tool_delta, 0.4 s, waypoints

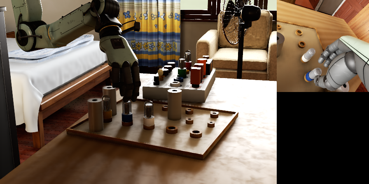R -40 329 1112, 0 100 0, 35 0 -94, 36, tips 20 29 149, 31 84 150, 8 84 150, -13 48 80. Camera 433, -1 28 96, 100 2 0

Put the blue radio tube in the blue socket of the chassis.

R500500531500500500490t500505500i500494500m500495500r500500499
